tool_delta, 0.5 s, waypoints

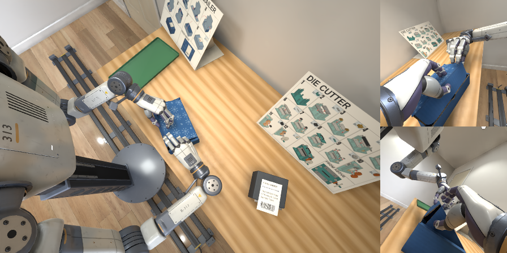R -119 669 150, -53 54 66, -34 -84 42, 61, tips 15 7 125, 24 85 125, 6 81 125, -10 41 64, -21 39 58. L -166 668 230, 15 88 -44, -96 24 15, 30, tips 20 -34 123, 23 -77 127, 6 -80 124, -10 -40 62, -21 -40 56. Base. Camera 798, -6 95 31, 100 7 0

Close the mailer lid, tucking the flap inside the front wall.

R500500500500500500503t500500499i500500500m500505500r500499502l500500501 L491499511507486514559t493547497i501487499m500490501r500500504l500500504
